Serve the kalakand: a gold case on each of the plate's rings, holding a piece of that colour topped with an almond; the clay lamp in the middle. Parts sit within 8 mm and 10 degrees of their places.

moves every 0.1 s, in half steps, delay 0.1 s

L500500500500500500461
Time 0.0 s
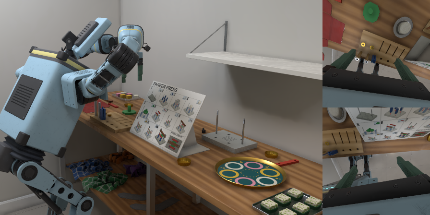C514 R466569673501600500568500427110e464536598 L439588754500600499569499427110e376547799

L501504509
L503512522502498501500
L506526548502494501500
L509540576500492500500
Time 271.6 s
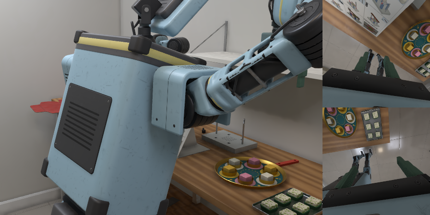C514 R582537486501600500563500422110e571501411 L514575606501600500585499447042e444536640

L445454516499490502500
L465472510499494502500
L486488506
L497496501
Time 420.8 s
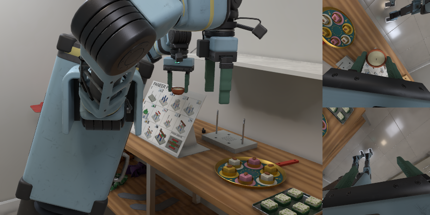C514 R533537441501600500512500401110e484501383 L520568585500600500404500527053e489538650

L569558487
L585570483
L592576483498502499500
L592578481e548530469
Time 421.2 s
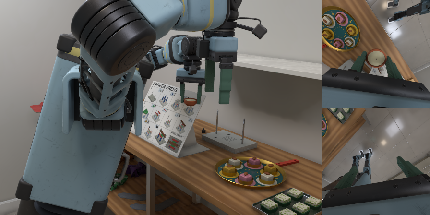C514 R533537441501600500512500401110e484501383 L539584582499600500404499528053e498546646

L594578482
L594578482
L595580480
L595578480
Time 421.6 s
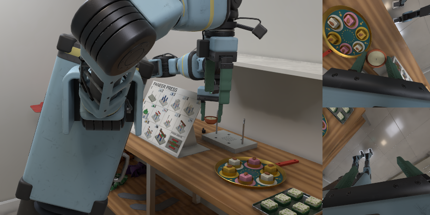C514 R533537441501600500512500401110e484501383 L556599579499600500404499528053e509553637

L594578482
L594578482e545528443
L592580481499502497500
L585576483
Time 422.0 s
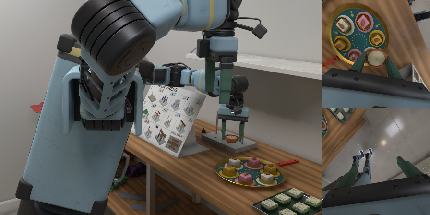C514 R533537441501600500512500401110e484501383 L577617575499600500404499528053e520560624

L574572486
L551554491
L527536494
L511518497
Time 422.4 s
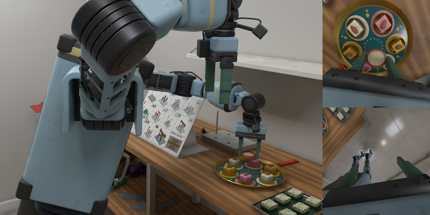C514 R533537441501600500512500401110e484501383 L590631573499600500404500529053e525566613

hold
hold
L501514498
L501532498
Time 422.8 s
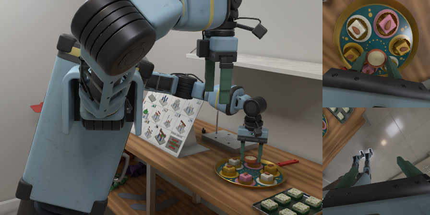C514 R533537441501600500512500401110e484501383 L591632572500600500404500529053e525567612

L501540498
L502536501
L500530500
L501522498
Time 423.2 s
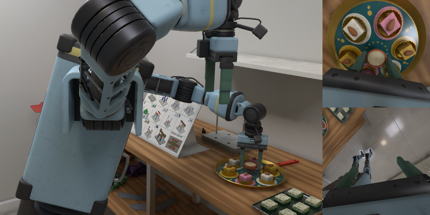C514 R533537441501600500512500401110e484501383 L591641572500600500404500529053e525571610

L500512500
hold
hold
hold
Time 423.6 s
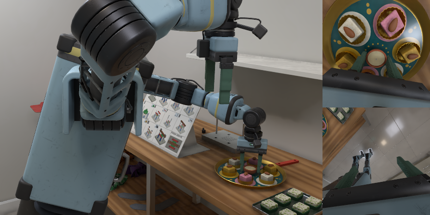C514 R533537441501600500512500401110e484501383 L591643572500600500404500529053e525572610

L500498500500500500510
hold
hold
hold
L500492500
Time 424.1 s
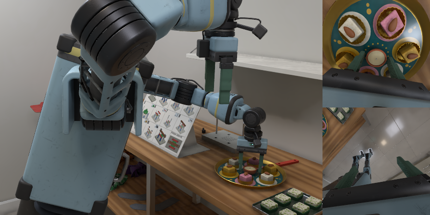C514 R533537441501600500512500401110e484501383 L591643572500600500404500529063e525572610

L500478500e503482503
L492456498500496500500
L475430494500490500500
L449420490500482500517
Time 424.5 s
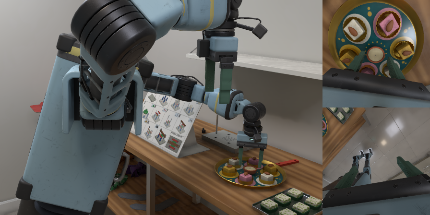C514 R533538441501600500512500401110e484501383 L588633571500600500403500526063e524567614

L423426484500472500500
L404438480499464502500e472476554
L396448477499462502500
L396456477501462503500
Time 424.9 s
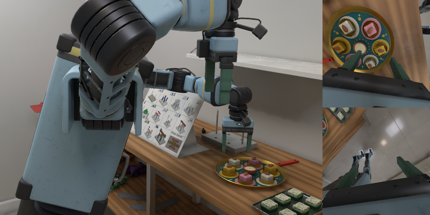C514 R533537441501600500512500401110e484501383 L566617566501600500400501497080e518562626

L402460479501464503500
L419468483499470502500
L445478489499480502500
L472490495499490502500
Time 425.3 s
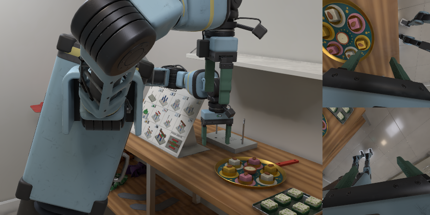C514 R533537441501600500512500401110e484501383 L552611563500600500402500479080e514560631

L489496496499496502500
hold
L501500498500500500500
hold
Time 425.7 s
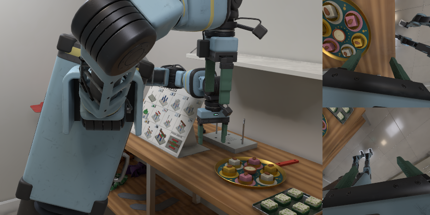C514 R533537441501600500512500401110e484501383 L551611563500600500403500477080e514560631

L500502500
hold
hold
hold
hold
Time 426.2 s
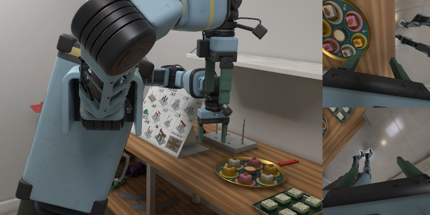C514 R533537441501600500512500401110e484501383 L551611563500600500403500477080e514560631

hold
hold
hold
hold
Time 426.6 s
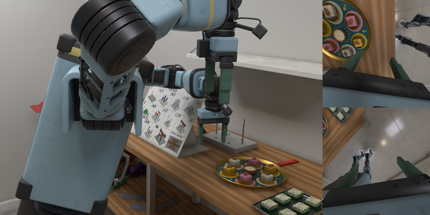C514 R533537441501600500512500401110e484501383 L551611563500600500403500477080e514560631

hold
hold
hold
hold
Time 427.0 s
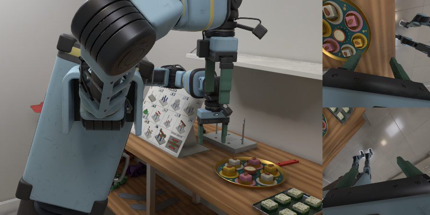C514 R533537441501600500512500401110e484501383 L551611563500600500403500477080e514560631

done
